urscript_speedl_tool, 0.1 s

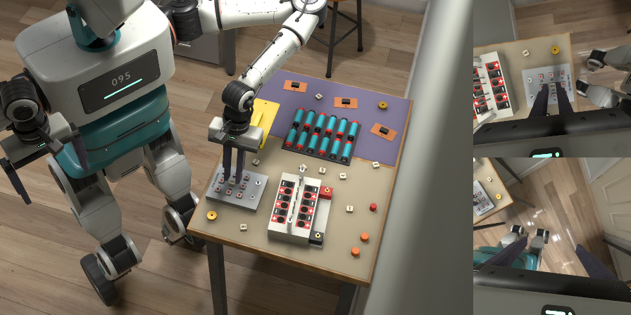R -408 1091 761, 0 100 0, -80 0 -59, 128. L -32 1327 936, -7 98 -19, -95 0 33, 20. Base. Camera 1384, -1 80 60, 100 2 0

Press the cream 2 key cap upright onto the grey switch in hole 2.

speedl(in_tool([0.000, 0.000, 0.000, 0.00, 0.00, 0.00]), a=5) # right
rq_move(0) # right
speedl(in_tool([-0.107, -0.044, -0.098, 0.01, -0.08, 0.09]), a=5) # left
rq_move(201) # left
set_base([0.000, 0.000, 0.00])
